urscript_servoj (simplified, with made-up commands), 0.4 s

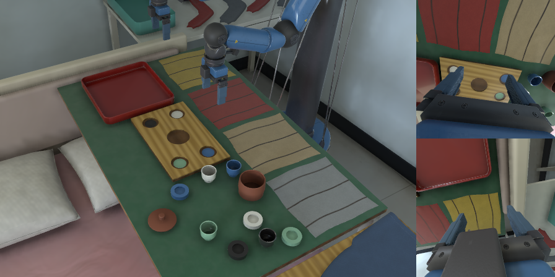R joints -1 21 94 0 -115 1, 550 -204 175, 0 0 -100, 0 -100 0, 94. L joints 5 24 89 0 -113 -5, 565 257 169, 0 0 -100, 0 100 0, 94. Torso joints 717. Base. Camera 1213 1335 1097, -37 -64 -67, -87 49 2
right: servoj([-0.0239, 0.3735, 1.6376, 0.0001, -2.0099, 0.0239])
right: rq_move(0)
left: servoj([0.0852, 0.4146, 1.5556, -0.0001, -1.9707, -0.0854])
left: rq_move(0)
set_torso([0.717])
set_base([0.000, 0.000, 0.0000])

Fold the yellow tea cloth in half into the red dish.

right: servoj([-0.0242, 0.3711, 1.6435, -0.0002, -2.0121, 0.0241])
left: servoj([0.0857, 0.4120, 1.5617, 0.0002, -1.9730, -0.0857])
set_base([0.008, 0.000, -0.0128])
